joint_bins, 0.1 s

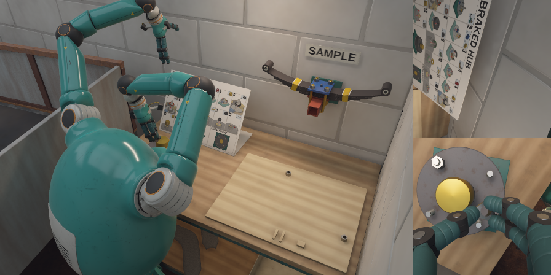R joints 129 5 -77 92 -73 92 62, 250 158 212, 22 -18 -96, -64 -77 0, 6, tips 0 -11 144, 12 10 146, -12 14 146. L joints 149 81 -118 88 -72 80 57, 517 356 439, 48 10 -87, 76 44 47, 126, tips 0 86 138, 12 -85 140, -12 -86 139. Torso joints 484. Base. Camera -316 -777 1010, 53 60 -61, 73 -68 -4

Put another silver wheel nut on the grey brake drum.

130 117 128 120 127 126 131 0 128 128 128 128 128 128 128 128 128 128 128 128 128 128 128 128 255 128 128 128 128 128 128 128 128 128 128 128 128 128
